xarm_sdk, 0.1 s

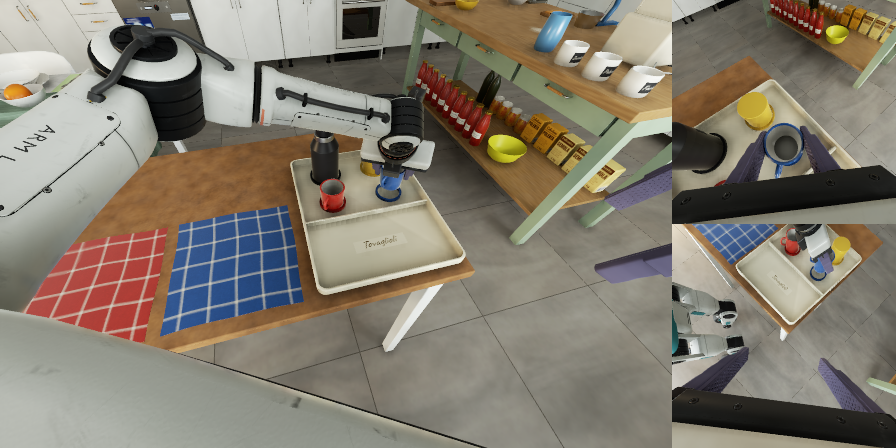R 413 -276 226, 12 28 -95, 92 -39 0, 128. L 653 4 68, 59 -3 -81, -4 -100 0, 59. Base. Head 14 52. Camera 143 19 479, 60 15 -78, 25 -97 0
right.set_servo_cartesian([412.8, -276.2, 226.3, -179.9, -17.5, 66.9])
right.set_gripper_position(850)
left.set_servo_cartesian([652.8, 4.3, 68.4, 179.9, -36.0, -2.3])
left.set_gripper_position(394)
base.move(0.0, 0.0, 0.0)
head.move(14.3, 51.7)

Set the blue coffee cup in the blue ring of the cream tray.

right.set_servo_cartesian([412.6, -276.2, 226.3, -179.9, -17.5, 66.9])
right.set_gripper_position(847)
left.set_servo_cartesian([653.8, 4.6, 61.4, 179.9, -36.0, -2.3])
left.set_gripper_position(256)
